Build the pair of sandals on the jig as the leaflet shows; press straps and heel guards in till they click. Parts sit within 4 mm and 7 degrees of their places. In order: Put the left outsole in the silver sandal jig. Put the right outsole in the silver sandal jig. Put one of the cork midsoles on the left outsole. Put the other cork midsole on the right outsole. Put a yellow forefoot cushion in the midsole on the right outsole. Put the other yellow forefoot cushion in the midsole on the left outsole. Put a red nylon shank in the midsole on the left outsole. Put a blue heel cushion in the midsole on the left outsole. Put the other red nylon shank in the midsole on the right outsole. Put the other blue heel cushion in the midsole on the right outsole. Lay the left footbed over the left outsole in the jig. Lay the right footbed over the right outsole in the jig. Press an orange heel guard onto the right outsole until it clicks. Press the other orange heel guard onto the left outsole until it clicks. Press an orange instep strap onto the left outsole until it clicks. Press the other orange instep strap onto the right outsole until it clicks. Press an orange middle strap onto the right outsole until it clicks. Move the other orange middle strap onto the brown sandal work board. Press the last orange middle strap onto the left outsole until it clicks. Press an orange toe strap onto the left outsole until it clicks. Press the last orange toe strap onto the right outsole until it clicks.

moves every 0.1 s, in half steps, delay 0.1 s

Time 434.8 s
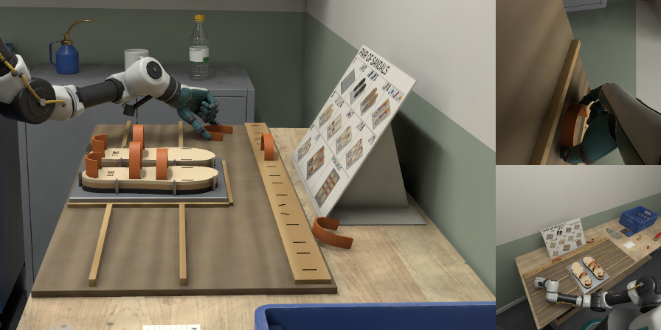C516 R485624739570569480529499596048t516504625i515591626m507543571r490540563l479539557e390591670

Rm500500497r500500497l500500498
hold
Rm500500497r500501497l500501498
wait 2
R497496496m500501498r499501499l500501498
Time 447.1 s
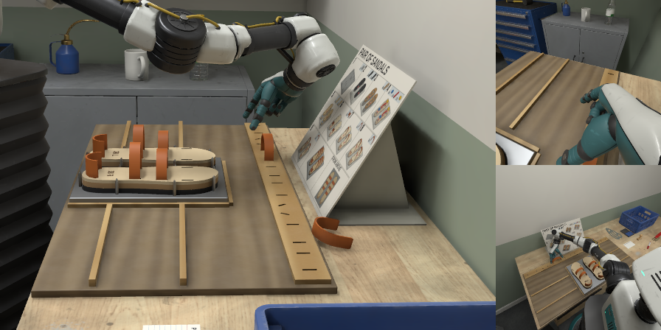C516 R508605694445583492486501599067t515491624i515603625m507543574r490540566l479539560e470554639

hold
hold
hold
R498496499
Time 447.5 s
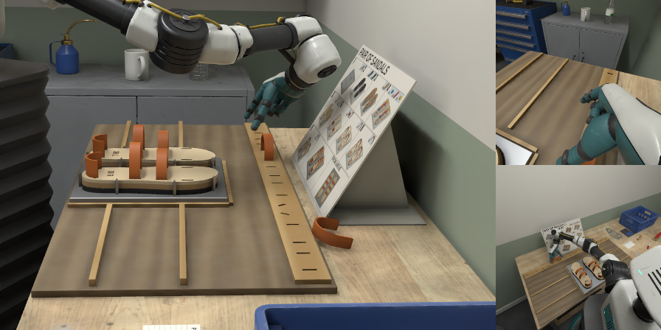C516 R508605695445583491486501599067t515491624i515603625m507543574r490540566l479539560e470554639

R516494494501504494500
R534494490502508486500
R544492486502512481500
R540492486501510483500
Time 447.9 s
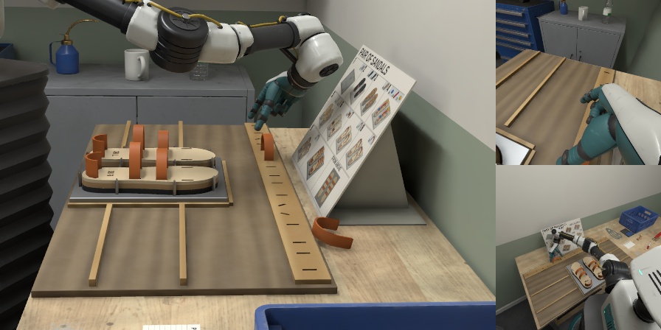C516 R511605694448585493488501599067t515491624i515603625m507543574r490540566l479539560e471553639

R522492491501506489500
hold
hold
hold
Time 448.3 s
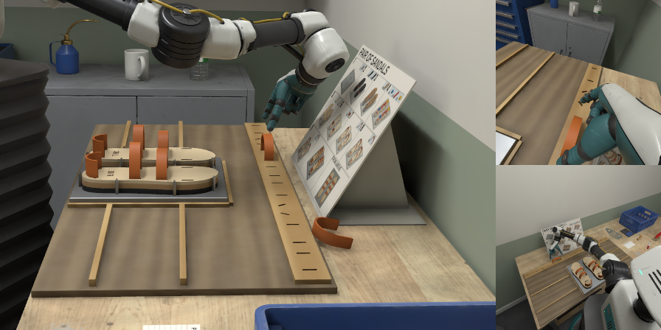C516 R517604692454589496493501600067t515491624i515603625m507543574r490540566l479539560e471551638

hold
hold
R495496502
hold
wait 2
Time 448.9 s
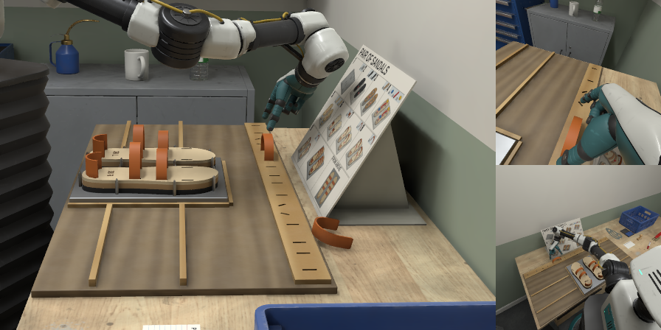C516 R517604692454589496493501600067t515491624i515603625m507543574r490540566l479539560e471551638

R497520501502500501500
R498544499
R496556500501500503500
R496548500
R495538502
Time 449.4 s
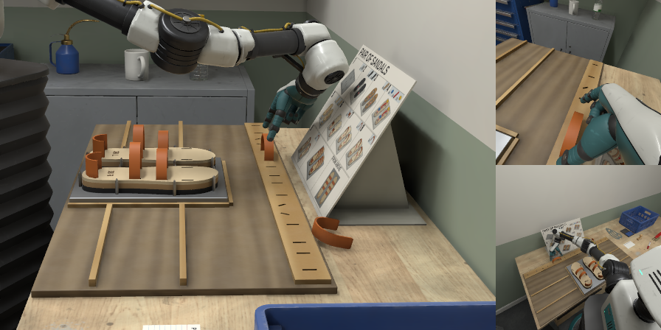C516 R518611692453588497493500600067t515491624i515603625m507543574r490540566l479539560e471555643

R496528500
R494514499
R496502500
hold
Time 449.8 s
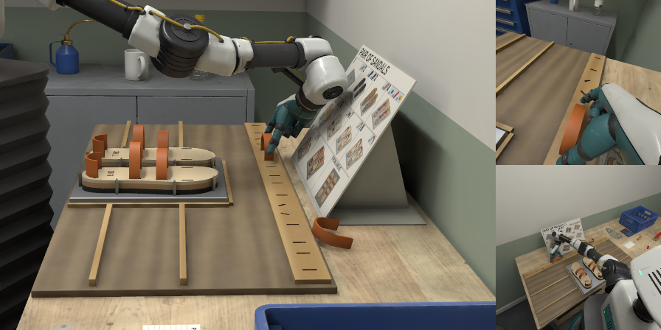C516 R518618692453588497493500600067t515491624i515603625m507543574r490540566l479539560e470558648

Rt500507500i500493501
Rt500513501i500485501
Rt500512500
Rt500501500i500499500
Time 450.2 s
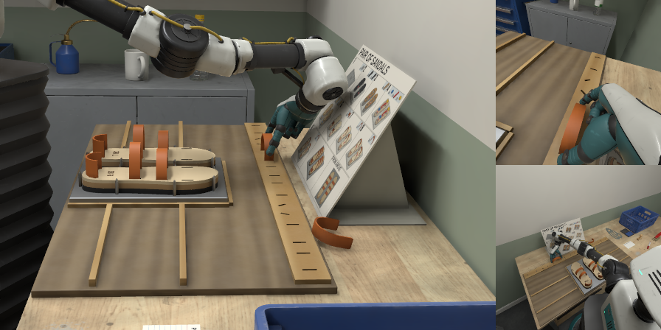C516 R518618693453588497493500600057t515498625i515595626m507543574r490540566l479539560e470558649

Rt500507501i501495501m500500499r500500499l500500499
Rt500514502i501487502m500500497r500500497l501500497
Rt500518502i501483502
Rt501518501i501481501m500500497r500500497
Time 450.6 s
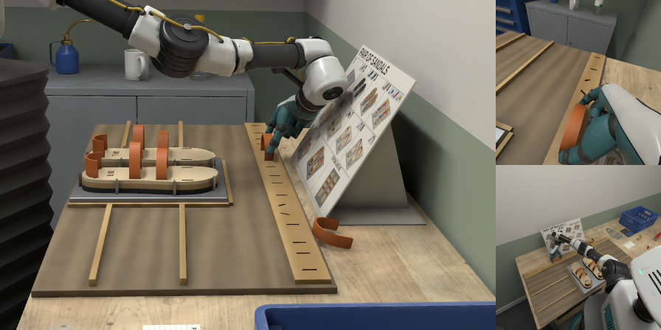C516 R518618692453588497493500600054t515500625i515594626m507543572r490540564l479539558e470558649

R494496499m500500497r500500497l501500498
Rm500500497l500500498
Rm500500497r500500497l500500498
Rt500518500i500483500m500500497r500500497l500500498
hold
Rm500500497r500501498l500501498
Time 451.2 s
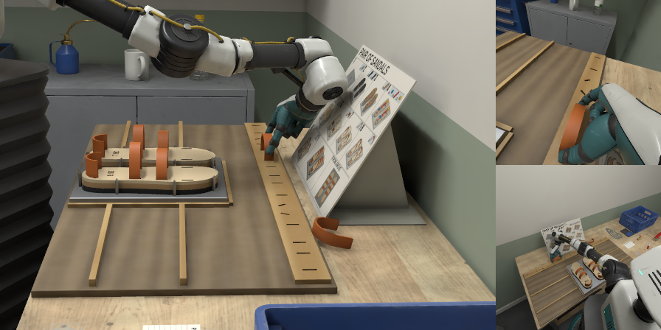C516 R518618692453588497493500600054t516500625i515593626m507544567r491540559l479539554e470558649

R492496498
hold
Ri501482501m500501499r499501499l500501498
hold
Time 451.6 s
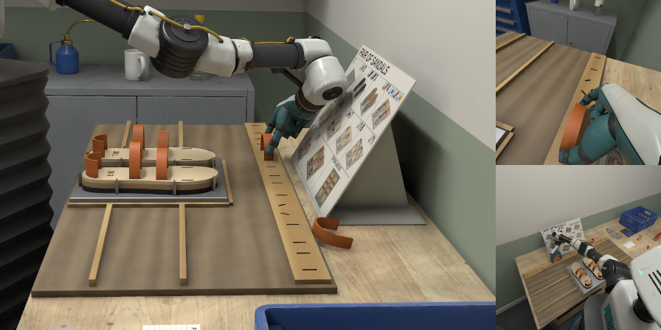C516 R518618692453588497493500600053t515500625i515593626m507544564r491541558l479540553e470558648

hold
R494478499m500501499r500501499
R490462506
R479452530500498500500
R463458558499496502500
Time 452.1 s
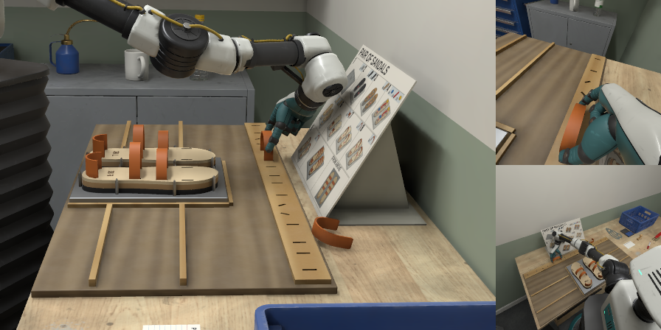C516 R517615693453588497493500600054t515500625i515593626m507545563r490542556l478541551e470557645

R448470586496492503500
R442478603496492505500
R438486610496492505500
R438490610497492505500
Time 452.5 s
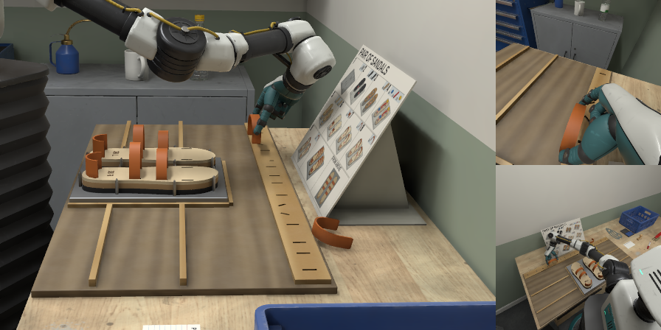C516 R509610706452587493489502599054t515500625i515593626m507545562r490542556l478541551e469560646

R439494608497490505500
R442496603496490505500
R450496587496492503500
R461496563497494501500
